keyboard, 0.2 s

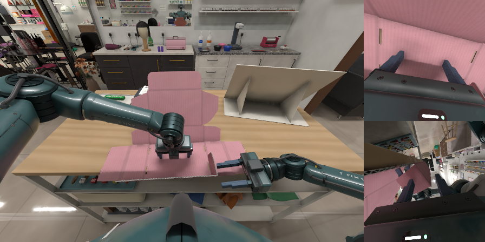R 133 409 202, -98 21 -2, 2 1 -100, 54. L -28 441 300, -1 97 24, 100 0 5, 99. Base. Head 0 41. Camera 1297, 0 66 75, 100 0 0

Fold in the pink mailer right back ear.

R> d29 r1 w7 z6
